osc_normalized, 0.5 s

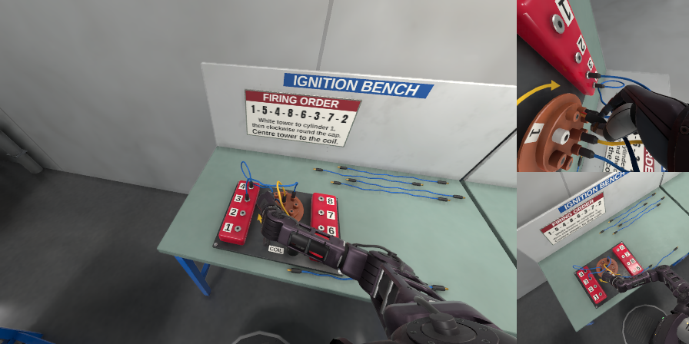R 536 -165 961, 44 -60 -67, 83 56 5, 4, tips 15 28 104, 13 50 105, 6 38 52, -9 36 47, -18 35 43. Base. Camera 130 -20 1568, 68 -15 -72, -22 -98 0

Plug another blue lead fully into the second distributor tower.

[0.056, -0.026, -0.025, -0.024, 0.004, 0.019, 1.00, -0.018, -0.080, 0.042, -0.017, 0.081, 0.049, 0.000, 0.000, 0.000, 0.000, 0.000, 0.000, 0.000, 0.000, 0.000, 0.000, 0.000, 0.000]
